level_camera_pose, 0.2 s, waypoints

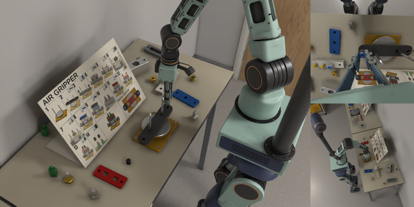R 64 939 943, 1 100 -1, -23 0 -97, 18. Base. Camera 1054, 1 72 69, 100 -1 0
R516735486501600499477500403018 B500500500

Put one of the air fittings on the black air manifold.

R516737485501600500477500403009
